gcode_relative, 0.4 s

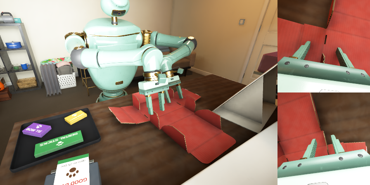R 691 -48 84, 29 0 -96, 3 -100 1, 45. L 571 165 18, 55 2 -84, 4 -100 0, 81. Base. Camera 1082 -344 404, -78 43 -45, 48 88 0

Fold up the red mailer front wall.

T1 G91 G1 X76.2 Y2.1 Z-22.3 A0.1 B-9.3 C-0.2 S45.3
